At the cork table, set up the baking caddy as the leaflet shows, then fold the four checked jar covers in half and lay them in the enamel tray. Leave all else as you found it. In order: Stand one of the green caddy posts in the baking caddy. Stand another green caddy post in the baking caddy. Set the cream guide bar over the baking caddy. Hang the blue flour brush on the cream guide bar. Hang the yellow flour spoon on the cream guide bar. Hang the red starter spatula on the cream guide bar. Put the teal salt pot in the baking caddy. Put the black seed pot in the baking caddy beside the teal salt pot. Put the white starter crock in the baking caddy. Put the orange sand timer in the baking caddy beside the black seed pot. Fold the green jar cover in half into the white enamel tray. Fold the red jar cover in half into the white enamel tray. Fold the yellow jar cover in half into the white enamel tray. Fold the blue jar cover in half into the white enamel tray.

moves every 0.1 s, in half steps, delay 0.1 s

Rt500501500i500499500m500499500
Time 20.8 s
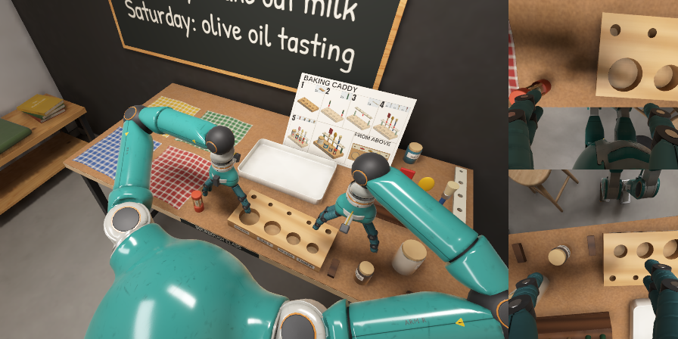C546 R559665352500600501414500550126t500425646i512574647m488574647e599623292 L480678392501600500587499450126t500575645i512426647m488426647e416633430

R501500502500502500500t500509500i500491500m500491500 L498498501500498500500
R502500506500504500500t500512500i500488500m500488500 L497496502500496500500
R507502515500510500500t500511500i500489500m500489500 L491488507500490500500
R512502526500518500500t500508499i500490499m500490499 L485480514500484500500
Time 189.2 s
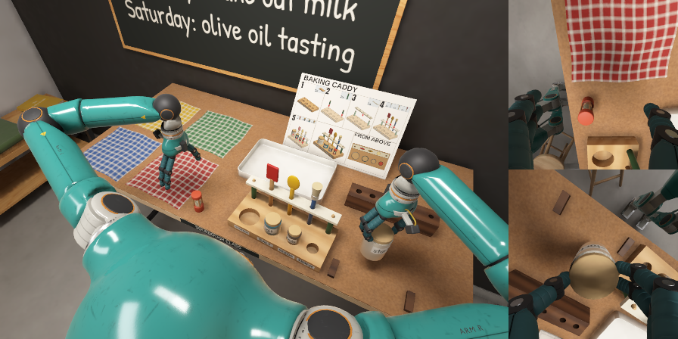C546 R580662354500600500400500491053t500465645i512535646m488534646e608618287 L443671417500600500557500582126t500575645i512426647m488426647e371611394

R460484501500532500500
R460484501500534500500
R460484501500534500500e494488522
R460486501498532501500e494486522
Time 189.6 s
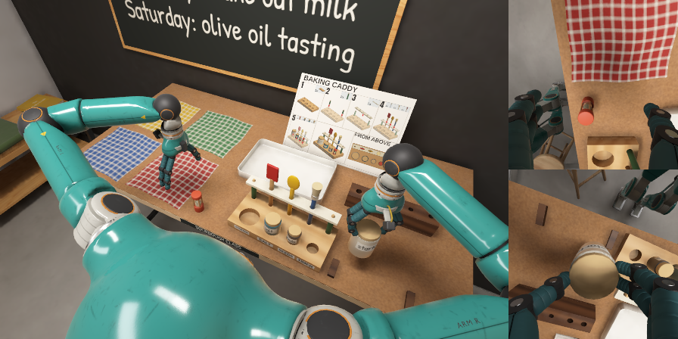C546 R571659354500600500401500516053t500465645i512535646m488534646e607617292 L443671417500600500557500582126t500575645i512426647m488426647e371611394

R460486503498532501500
R455488507500532500500
R445488514500530500500
R437492523500528500500
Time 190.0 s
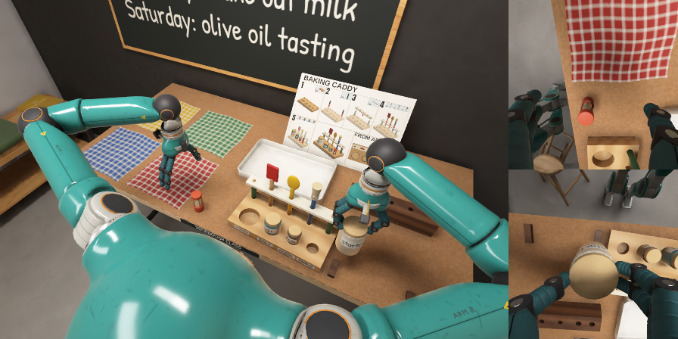C546 R562656355500600500408500539053t500465645i512535646m488534646e606615299 L443671417500600500557500582126t500575645i512426647m488426647e371611394

R429494532500528500500
R423496537501526502500
R419496540501526502500
R422496540500524500500
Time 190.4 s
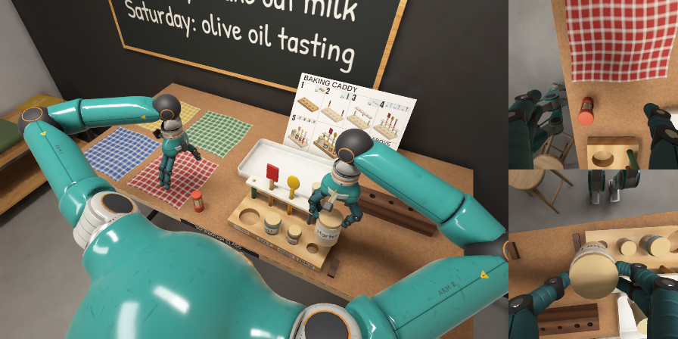C546 R546656362500600500418500557053t500465645i512535646m488534646e599615316 L443671417500600500557500582126t500575645i512426647m488426647e371611394

R422496540500524500500
R421498538498526501500e449486568
R421498538501526502500
R423496537501524502500
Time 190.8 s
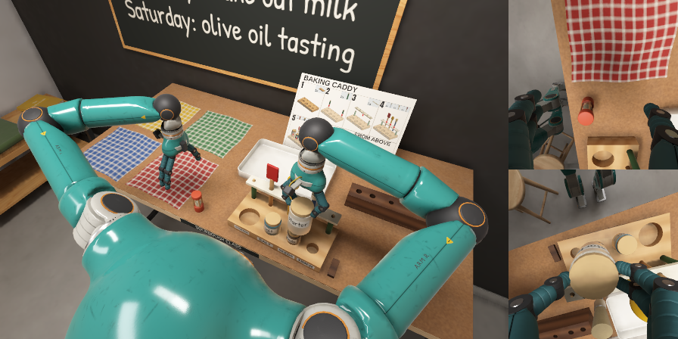C546 R529655371500600499430500571053t500465645i512535646m488534646e587612332 L443671417500600500557500582126t500575645i512426647m488426647e371611394

R425500538500520500500
R431500541500516500500
R438502541501510502500
R443504537
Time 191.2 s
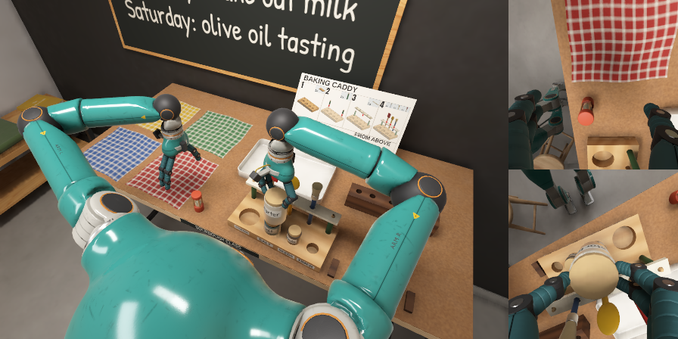C546 R515655379500600499440501580053t500465645i512535646m488534646e577611341 L443671417500600500557500582126t500575645i512426647m488426647e371611394

R447504536
R450506536
R457510533
R467516526
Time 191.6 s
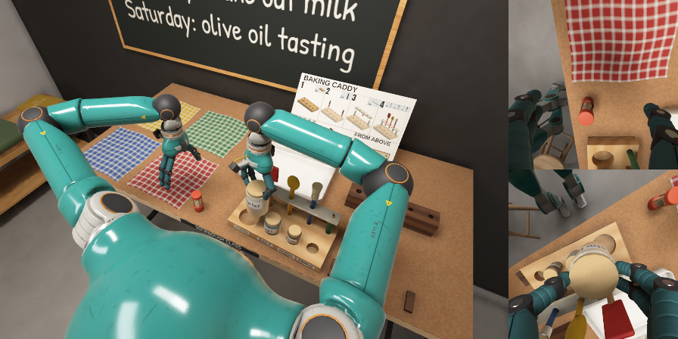C546 R501657388499600500441500581053t500465645i512535646m488534646e563612350 L443671417500600500557500582126t500575645i512426647m488426647e371611394

R481524515
R492532506e494510505
R500536503
R501536502
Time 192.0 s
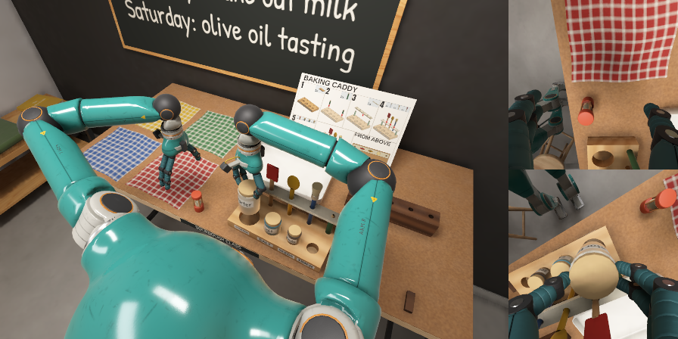C546 R498663391499600500441500581053t500465645i512535646m488534646e561615352 L443671417500600500557500582126t500575645i512426647m488426647e371611394

R500536500
R500530500
R501518502
R502510499
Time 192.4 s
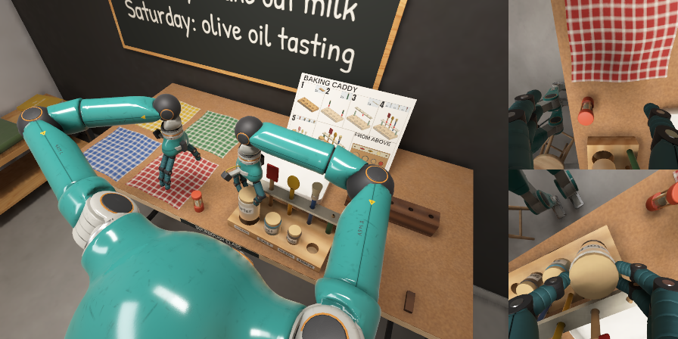C546 R498671391499600500441500581053t500465645i512535646m488534646e561619352 L443671417500600500557500582126t500575645i512426647m488426647e371611394

R500502500
hold
hold
hold
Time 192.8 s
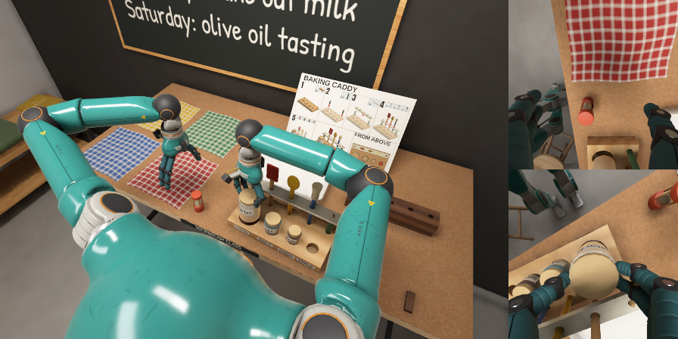C546 R498672391499600500441500581053t500465645i512535646m488534646e561620352 L443671417500600500557500582126t500575645i512426647m488426647e371611394

R500500500
R500502500
R500504500
R500506500498500501500
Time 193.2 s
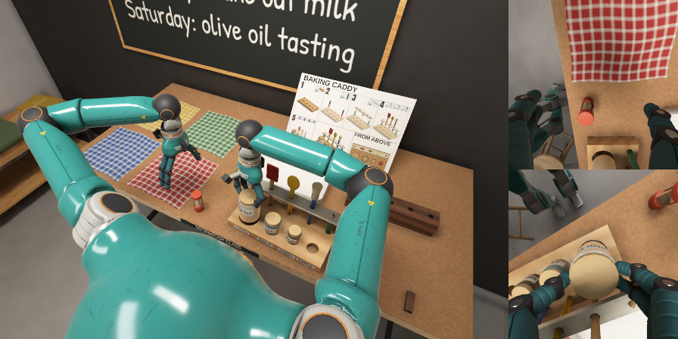C546 R498673392499600500441500581053t500465645i512535646m488534646e561620352 L443671417500600500557500582126t500575645i512426647m488426647e371611394

R499508498
R499510498
R500512500
R500512500
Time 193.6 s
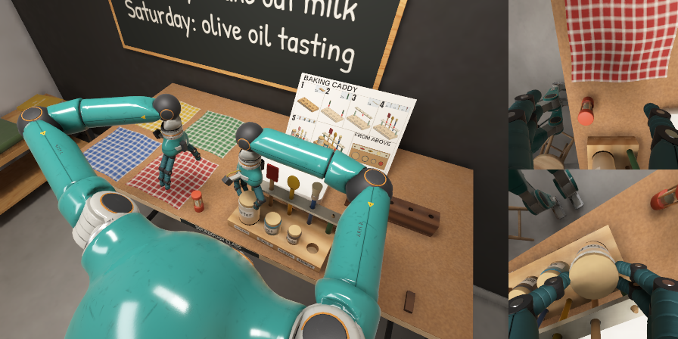C546 R498675391499600499441500581053t500465645i512535646m488534646e561622352 L443671417500600500557500582126t500575645i512426647m488426647e371611394

R500512500
R500512500
R500512500
R499512498
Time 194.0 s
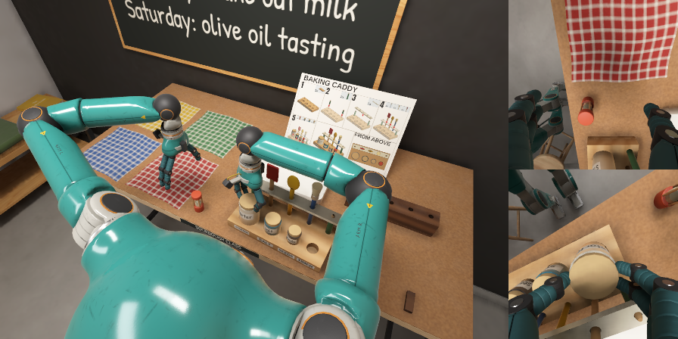C546 R498678392499600499441500581053t500465645i512535646m488534646e561624352 L443671417500600500557500582126t500575645i512426647m488426647e371611394

R499510498
R500506500
R500502500
hold
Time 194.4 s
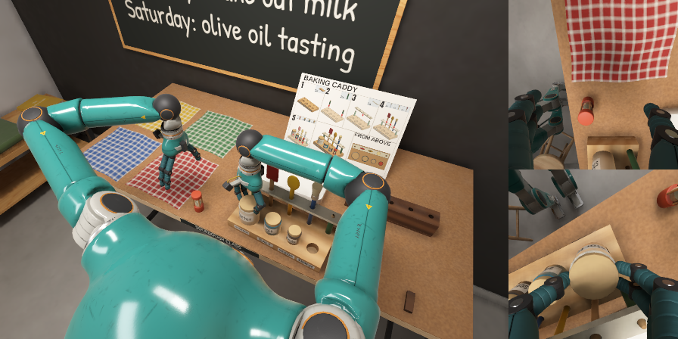C546 R498680391499600499441500581053t500464645i512535646m488534646e561624352 L443671417500600500557500582126t500575645i512426647m488426647e371611394

hold
Rt500516497i500487498m500487498
Rt500501500i500500501m500500501
Rt500499500i500501500m500501500
Rt500498500i500502500m500503500
Rt500497500i500503500m500503500
Rt500493500i500508500m500508500
Rt500491500i500508500m500508500
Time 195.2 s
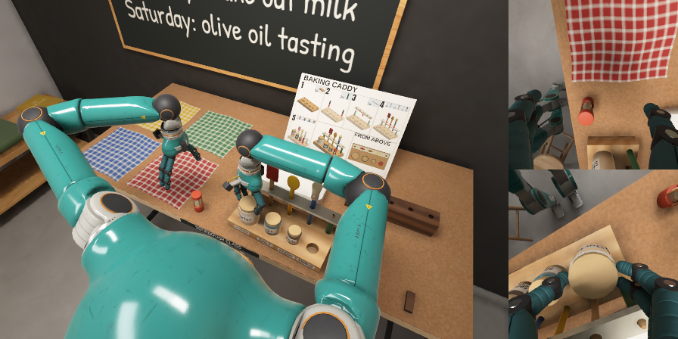C546 R498680391499600499441500581061t500460645i512538647m488538647e561624352 L443671417500600500557500582126t500575645i512426647m488426647e371611394

Rt500494500
Lt500497500i500503500m500503500
R500498500 Lt500489500i500511500m500511500
R500494500 L502500499500498500500t500488500i500512500m500512500
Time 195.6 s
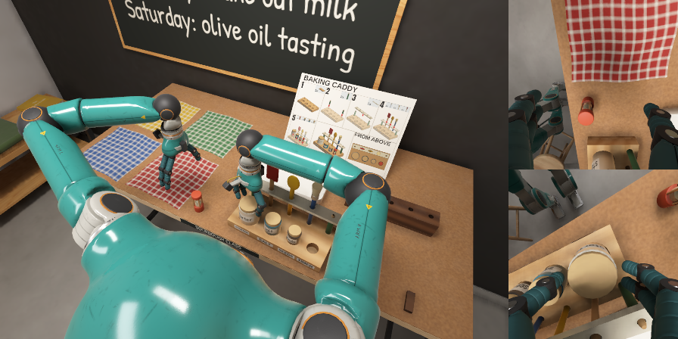C546 R498680391499600499441500581074t500453645i512545647m488545647e561624352 L443671417500600500557500582126t500573646i512428647m488428647e371611394

R500482500 L503500498500496500500t500490500i500511500m500511500
R500470497 L505502494500494500500t500492500i500511500m500511500
R500462497 L507502492500492500500t500494500i500511500m500511500
R499458498t500502500i500498500m500498500 L507502492500492500500t500494500i500511500m500511500
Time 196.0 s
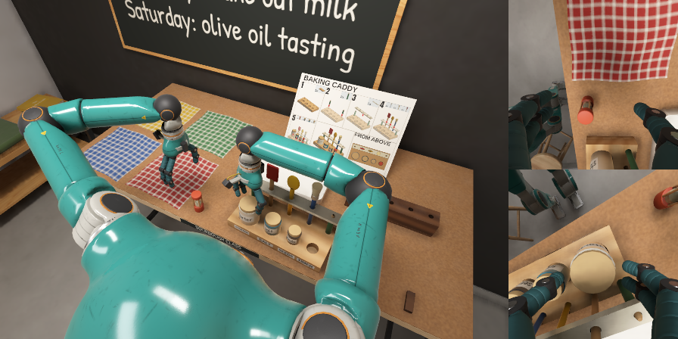C546 R498675391499600499441500581074t500453645i512545647m488545647e561621352 L444671416500600500554500584099t500560646i512443647m488443647e372612395

R505460494500498500500t500504500i500497500 L507502492500492500500t500494500i500511500m500511500
R516464488500494500500t500502500i500499500m500499500e515474491 L508504491500492500500t500493500i500511500m500511500
R533474474500488500500t500504500i500497500m500497500 L508504491500490500500t500492500i500511500m500511500
R552484460500480500500t500499500i500499500m500499500 L508502491500490500500t500492500i500510500m500510500
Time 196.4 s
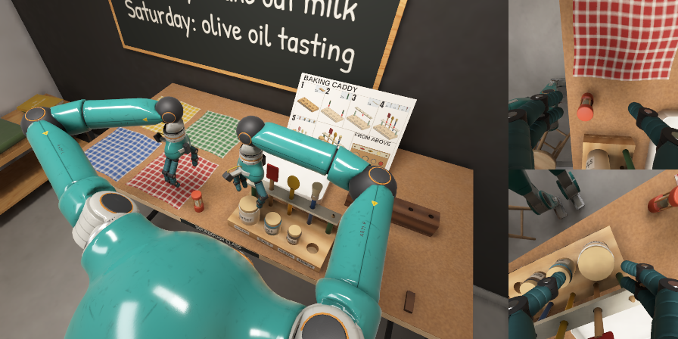C546 R500667389499600500439500579070t500456645i512543647m488543647e565617350 L445672414500600500549500587079t500552646i512456647m488456647e373612396

R563490451500476500500t500499500i500499500 L509502493500492500500t500491500i500505500m500505500
R568492447502474499500t500499500i500501500m500501500 L509502493500492500500t500491500i500504500m500504500
R568492447500472497500 L507504492500492500500t500491500
R568494447499472498500t500503500i500498500m500498500 L507502492500490500500t500500499i500504499m500504499
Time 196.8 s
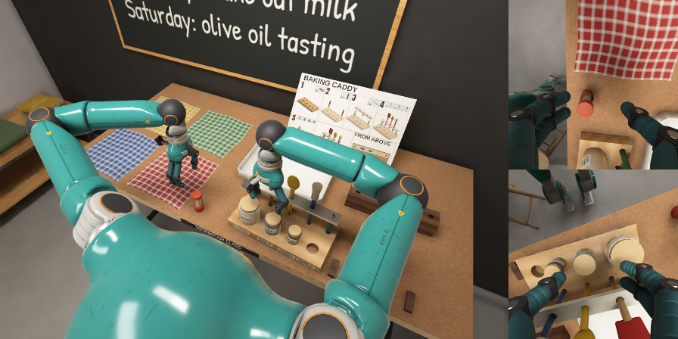C546 R514665378499600501425499566070t500456645i512542647m488543647e580617340 L447672412500600500542500591061t500542646i512464647m488464647e374614397

R566494449500474500500 L508502491500490500500t500492498i500509498m500509498
R566494451500474500500t500512499i500491499m500491499e556496439 L508502491500492500500t500498500i500501500m500501500
R561496458499472498500t500501500i500499500m500499500e547496443 L508504491500492500500t500490499i500504500m500504500
R554498466499468498500t500512498i500491499m500491499e540500447 L507504492500492500500t500500501i500496501m500496501
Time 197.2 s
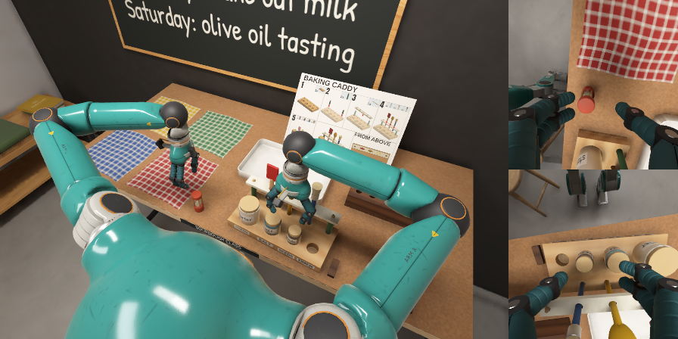C546 R528664367500600501413499550058t500463645i512538646m488538646e592617327 L449673410500600500536500593051t500536645i512469646m488469646e375615398

R549498472500468500500t500497500i500501500m500501500 L508502494500492500500t500501500
R550500474500468500500 L508502494500490500500
R549504475497468500500 L508504491500490500500i500498500m500498500
R549502475499468498500 L508502491500492500500
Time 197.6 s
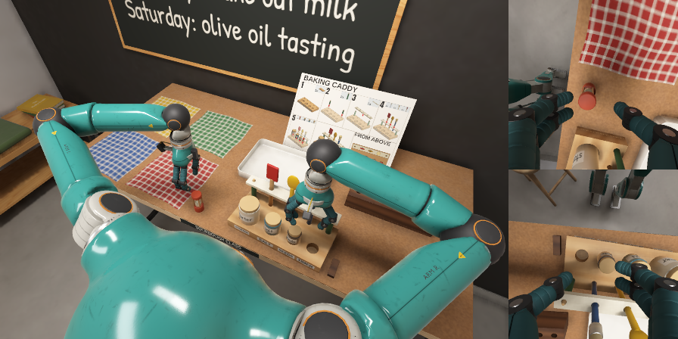C546 R540663361500600500404500527058t500462645i512537646m488537646e599618316 L451674409500600500529500596053t500536645i512466647m488466647e376616400

R548500473500466500500 L507504492500492500500
R548500473500466500500 L507504492500490500500
R549502475500468500500 L508504491500492500500
R547502476500468500500 L507502492500492500500
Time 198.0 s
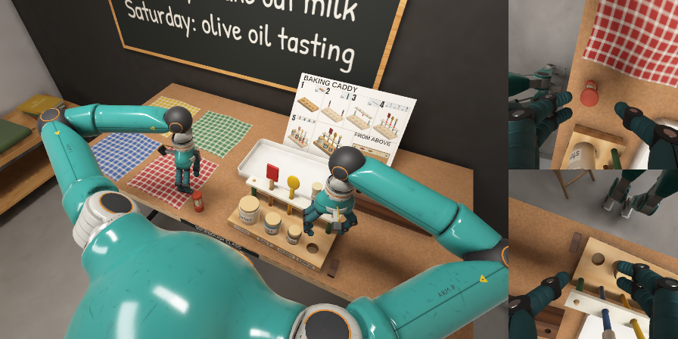C546 R550664355500600500400500502060t500461645i512538646m488538646e605619304 L452674407500600500523500597054t500536645i512465647m488465647e377617401

R549500475500468500500 L505504496
R549500475500468500500 L503504498
R548502473500468500500 L500506497500498500500
R548500473502466499500 L499506498
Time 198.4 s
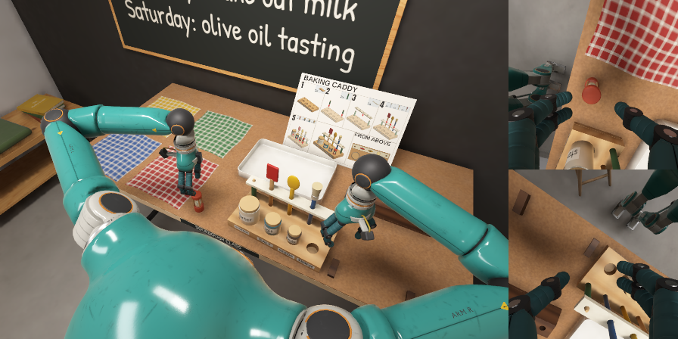C546 R561664349499600500402499478060t500461645i512538646m488538646e608618291 L453675406500600500520500598054t500536645i512465647m488465647e378617401

R549500475500466497500 L500506500
R549500475499466498500 L500506500
R549502475500468500500 L500506500
R549502475500468500500 L500506500
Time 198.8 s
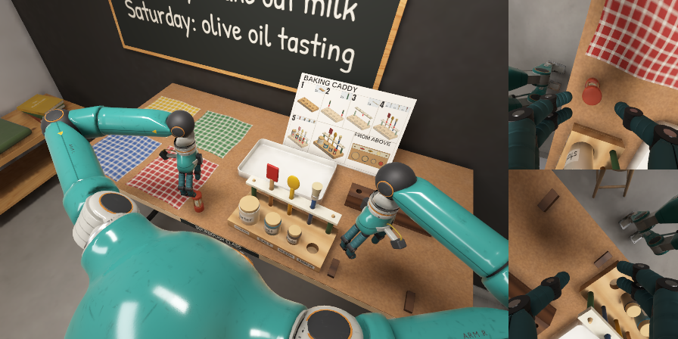C546 R571664344500600500411500454060t500461645i512538646m488538646e609616279 L453677406500600500519500598054t500536645i512465647m488465647e378618401

R549502475500466500500 L500506500
R549500475500466500500 L500506500
R548500473500468500500 L500506500
R548502473500468500500 L500506500
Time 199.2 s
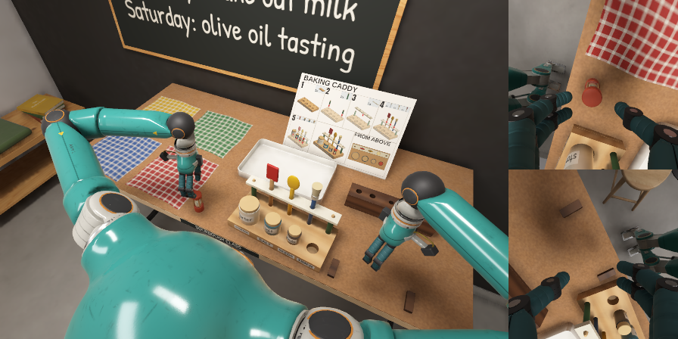C546 R582664338500600500425500434060t500461645i512538646m488538646e607613267 L453678406500600500519500598054t500536645i512465647m488465647e378618402

R546502475500470500500 L500504500
R541500478500472497500 L500504500
R529500485500480497500 L500504500
R517500492500488500500
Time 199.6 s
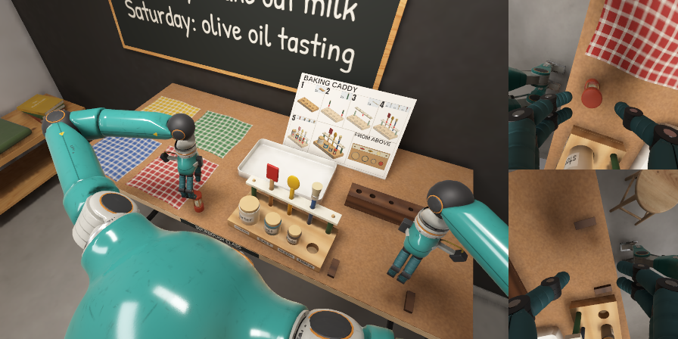C546 R591664333500600500441500419060t500461645i512538646m488538646e605610260 L453679406500600500519500598054t500536645i512465647m488465647e378619402

R508500497
hold
hold
L500504500t500498500i500502500m500502500
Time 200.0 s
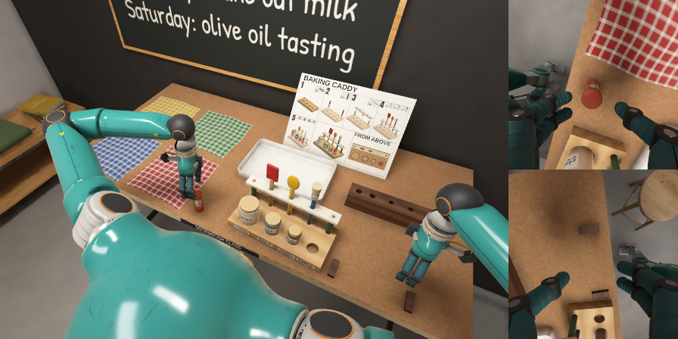C546 R593664332500600500444500417060t500461645i512538646m488538646e605609259 L453679406500600500519500598054t500536645i512465647m488465647e378619402

L500510500t500496500i500503500m500503500
L502518499t500498500i500502500m500502500
L502524499t500495499i500504499m500504499
L500526497t500501500i500499500m500499500
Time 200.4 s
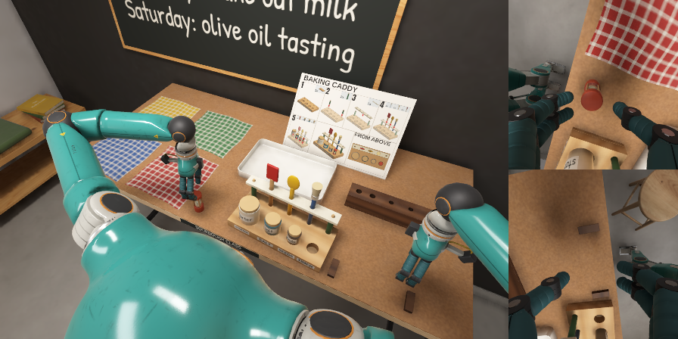C546 R593664332500600500444500417060t500461645i512538646m488538646e605609259 L453681406500600500519500598050t500534645i512467647m488467647e378620402

L499526498t500501500i500499500m500499500
L499520498
L500512500
hold
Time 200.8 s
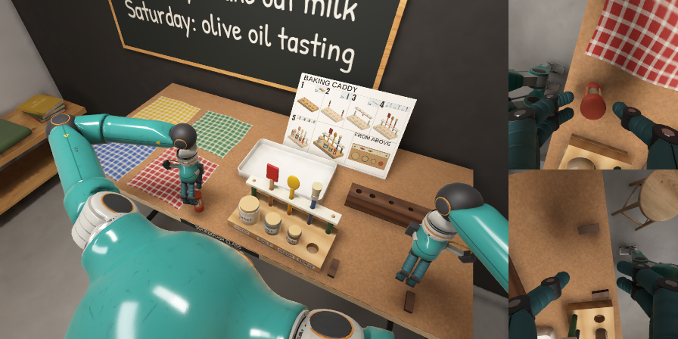C546 R593664332500600500444500417060t500461645i512538646m488538646e605609259 L453686405500600500519500598050t500534645i512467646m488467646e378622402

L500502500
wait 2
Lt500496500i500504500m500504500
Li500505500m500505500
Lt500496500
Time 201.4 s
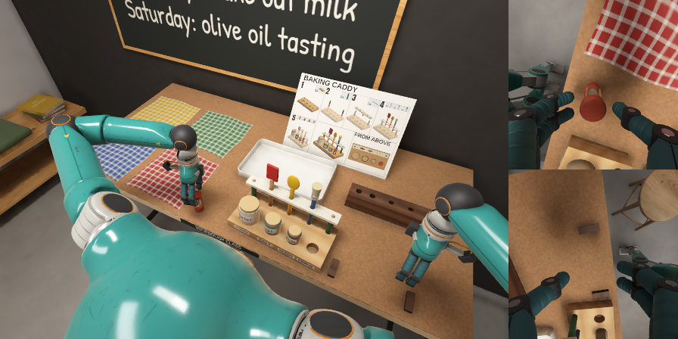C546 R593664332500600500444500417060t500461645i512538646m488538646e605609259 L453687405500600500519500598045t500531645i512470647m488470647e378623402

Lt500496500i500505500m500505500
Lt500496500i500505500m500505500
Lt500496500i500505500m500505500
Lt500496500i500505500m500505500
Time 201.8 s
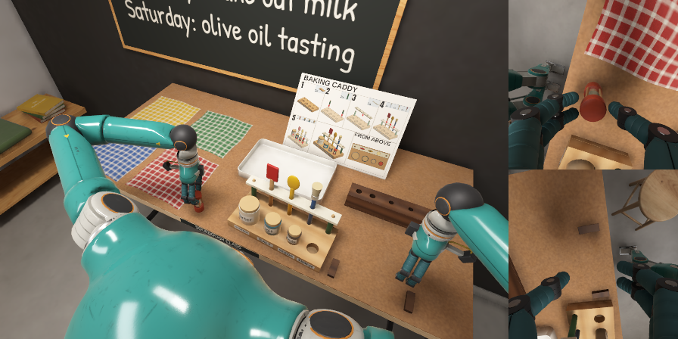C546 R593664332500600500444500417060t500461645i512538646m488538646e605609259 L453687405500600500519500598036t500528645i512474646m488474646e378623402

Lt500496500i500505500m500505500
Lt500496500i500505500m500505500
Lt500501500i500505500m500501500
Lt500501500i500505500
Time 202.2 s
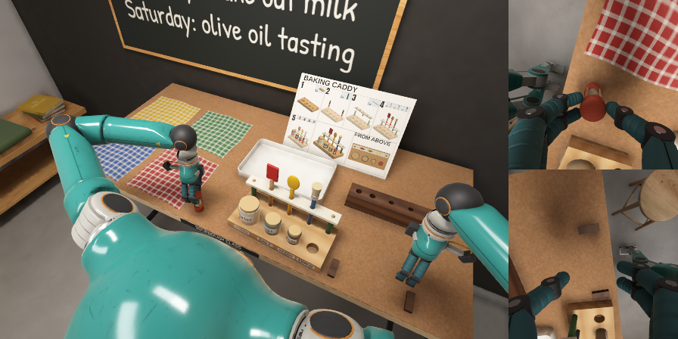C546 R593664332500600500444500417060t500461645i512538646m488538646e605609259 L453687405500600500519500598028t500524645i512480647m488478647e378623402

Lt500497499i500501499m500502499
Lt500491498i500503499m500506499
hold
Lt500491497i500505498m500507498
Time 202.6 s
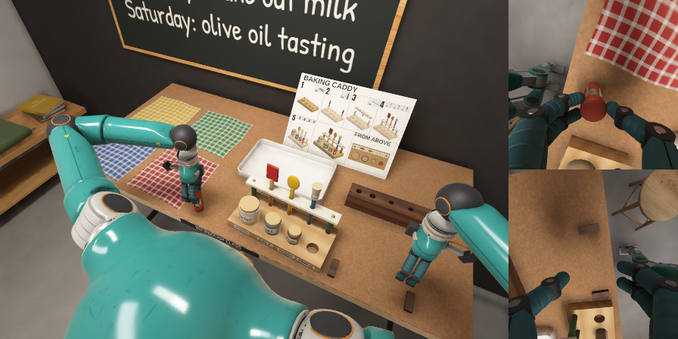C546 R593664332500600500444500417060t500461645i512538646m488538646e605609259 L453687406500600500519500598026t500523645i512481647m488479647e378623402

Li500506498m500508498
Lt500491498i500507498
Lm500509497
Lt500491497
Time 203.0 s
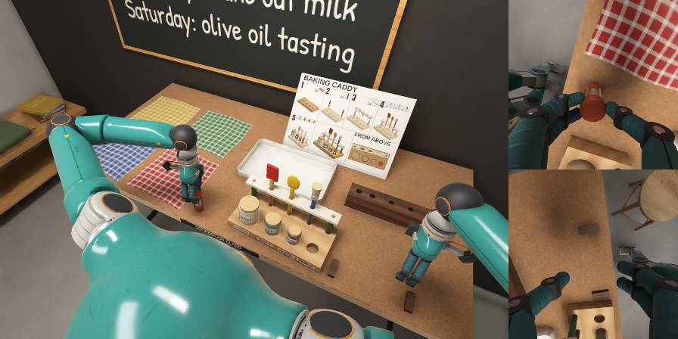C546 R593664332500600500444500417060t500461645i512538646m488538646e605609259 L453687406500600500519500598026t500523645i512481646m488479647e378623402

Lt500490497i500507498
L500498500m500509497
L500492500
L500478500t500489497
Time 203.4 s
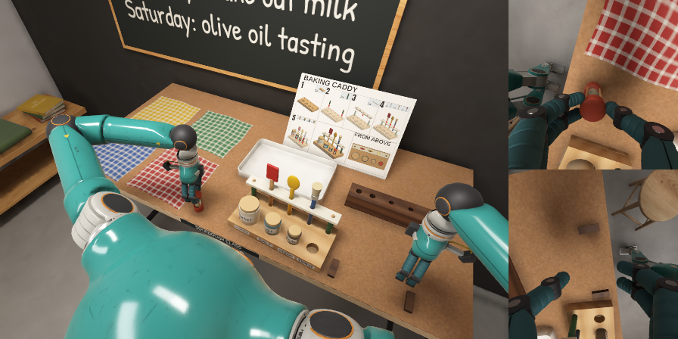C546 R593664332500600500444500417060t500461645i512538646m488538646e605609259 L453687405500600500519500598026t500523645i512481646m488479647e378622402

L503468500i500508498m500510497
L504460499t500489496
L509456495
L524450489
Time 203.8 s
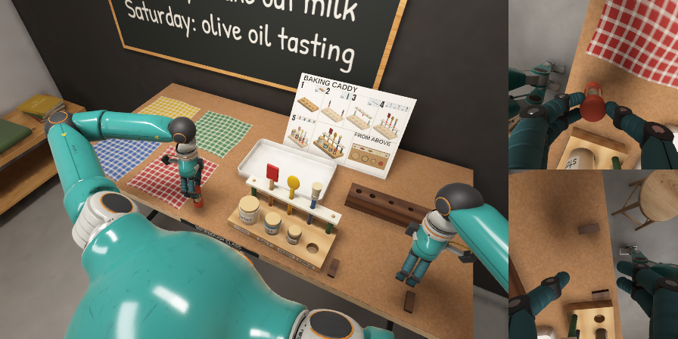C546 R593664332500600500444500417060t500461645i512538646m488538646e605609259 L454678405501600500519500598025t500523645i512481647m488479647e379620402

L541446481t500488496i500508497m500511497
L553444474i500509497e564500537
L558444470e572496538
R500500500 L558444470m500511496
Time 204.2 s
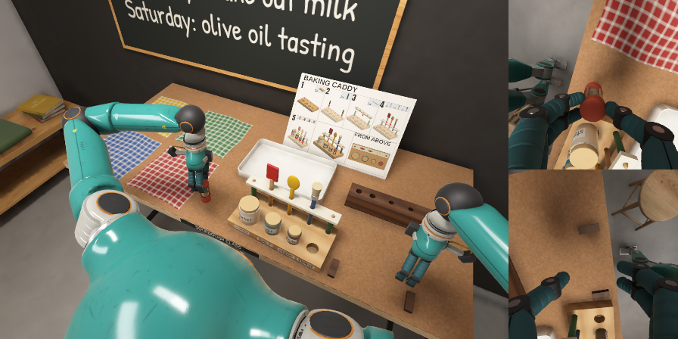C546 R593665332500600500444500417060t500461645i512538646m488538646e605610259 L465666400500600500520500598025t500523645i512482646m488479647e391620410

L561446471
L564458468498496501500e586484527
Re499492498 L569470465498492501500e586472520
L573484464500488500500e587476514
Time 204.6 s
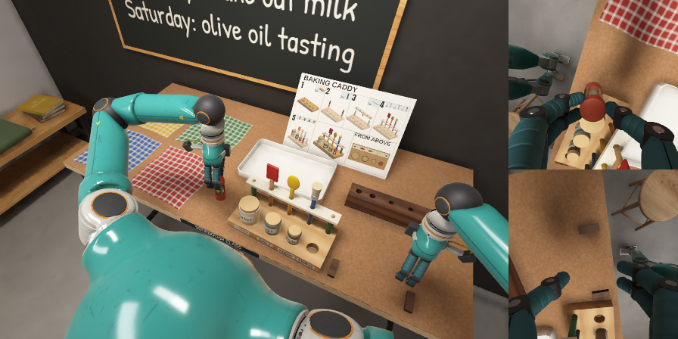C546 R593665332500600500444500417060t500461645i512538646m488538646e605609259 L479657393500600500517500599025t500523645i512482646m488480646e410616416

L577494463502486499500e590488511
L579500462500486500500
L579500462500486500500
L579500462500484497500
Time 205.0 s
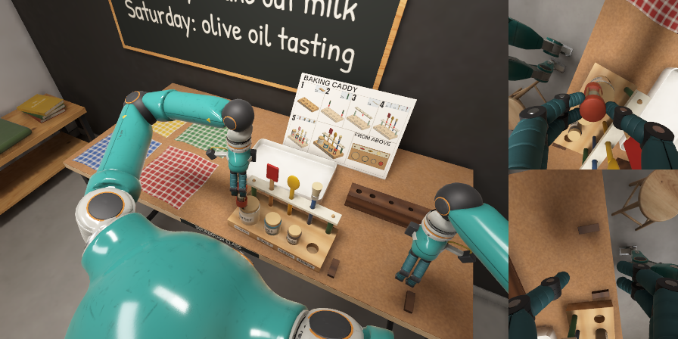C546 R593664332500600500444500417060t500461645i512538646m488538646e605609259 L496656384499600500506500600025t500523645i512482646m488480646e431614417

L578500460500484497500
L579500462500484500500
L579500462500484500500
L579500462500486497500
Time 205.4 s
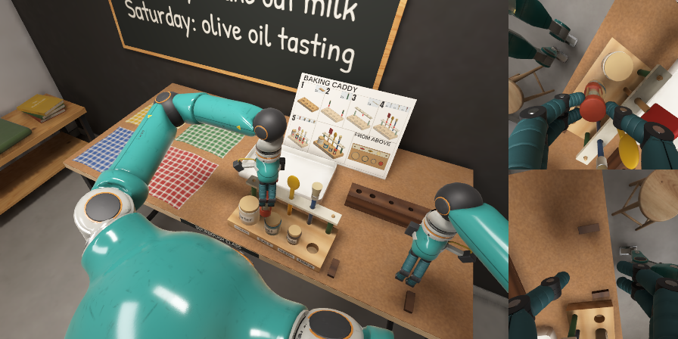C546 R593664332500600500444500417060t500461645i512538646m488538646e605609259 L513656376499600500494500600025t500523645i512482646m488480646e451613413

L576502464500486497500
L573506467500488500500
L568512470500492500500
L564518475
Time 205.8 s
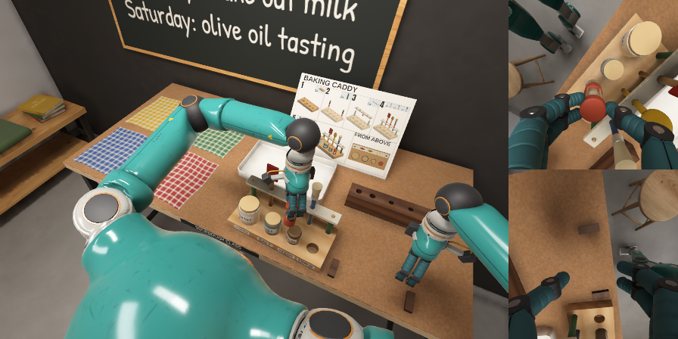C546 R593664332500600500444500417060t500461645i512538646m488538646e605609259 L529657368499600500485500599025t500523645i512482646m488480646e466612406

L558524480
L555526483
L549528485
L534530489
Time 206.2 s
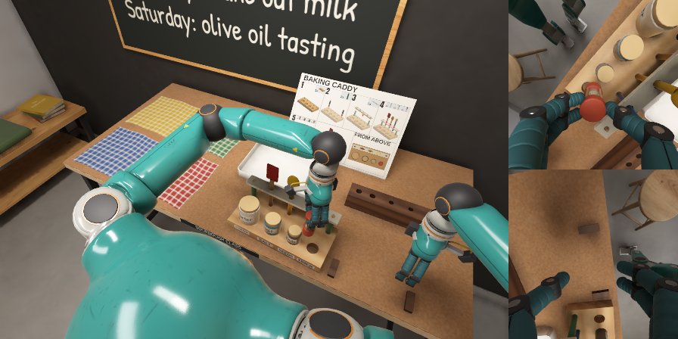C546 R593664332500600500444500417060t500461645i512538646m488538646e605609259 L541663364499600500485500599025t500523645i512482646m488480646e476615400

L519534493
L509538498
L504538502
L501536502
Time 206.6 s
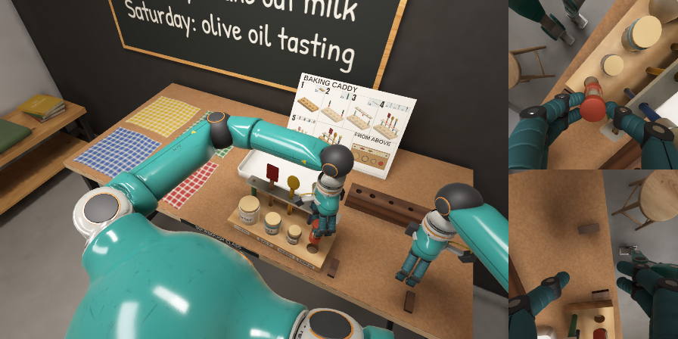C546 R593664332500600500444500417060t500461645i512538646m488538646e605609259 L544671363499600500485500599025t500523645i512482646m488480646e479619399

L500532500
L499522498
L498510501
hold
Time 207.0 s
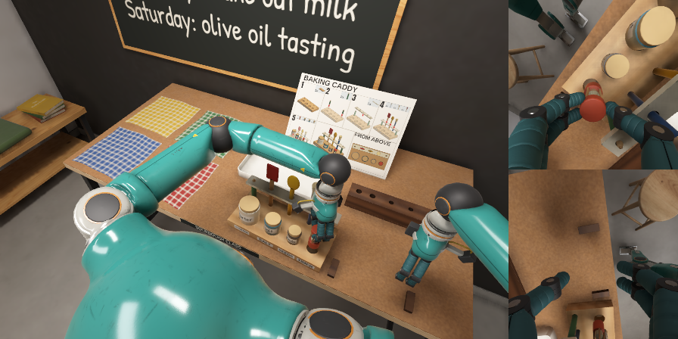C546 R593664332500600500444500417060t500461645i512538646m488538646e605609259 L544676363500600500485500599025t500523645i512482646m488480646e478622399

L500500500
hold
L500500500
hold
L500502500
L500502497
L499504496
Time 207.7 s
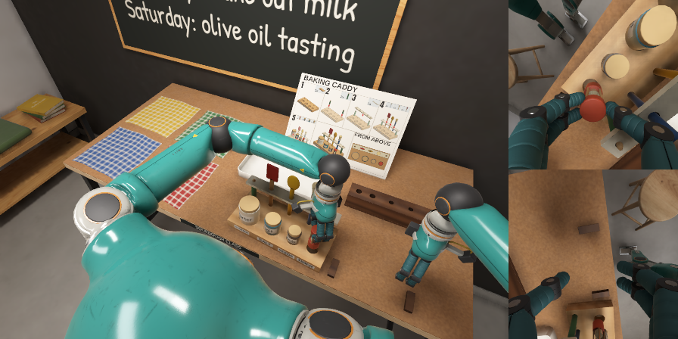C546 R593664332500600500444500417060t500461645i512538646m488538646e605609259 L544676363500600500485500599025t500523645i512482646m488480646e478622399

L499506496
L499508496
L499506496497500500500
L500508497
